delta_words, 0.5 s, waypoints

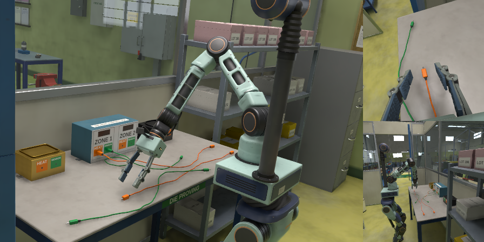R -123 622 1375, -40 74 -54, -80 0 60, 60. Base. Camera 1515, 3 27 96, 99 -11 0

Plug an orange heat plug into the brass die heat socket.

R left 3 down 47 near 10 ccw 1 close 24 B500500500
